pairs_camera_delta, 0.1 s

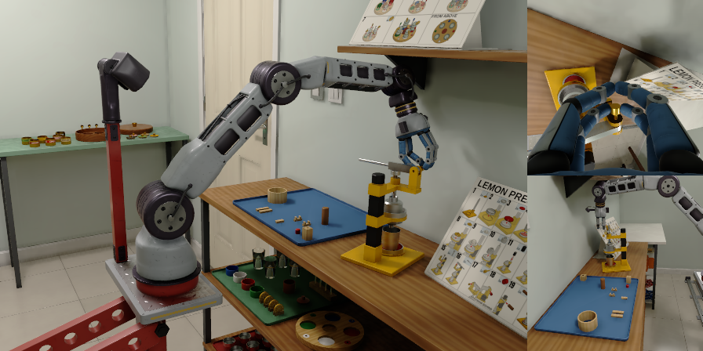R 453 -30 1460, 30 95 0, 67 -21 -71, 0, tips 18 -6 146, 18 7 146, -18 14 146, -18 -14 146. Base. Camera 1449, 1 -96 -26

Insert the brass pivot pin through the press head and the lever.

position x=-6 y=+1 z=-6 thumb thumb_x=+0 thumb_y=+3 thumb_z=-2 index index_x=+0 index_y=-3 index_z=-1 middle middle_x=+0 middle_y=-4 middle_z=-1 ring ring_x=+0 ring_y=+4 ring_z=-1 | base forward=+0 left=+0 turn_left=+0.0
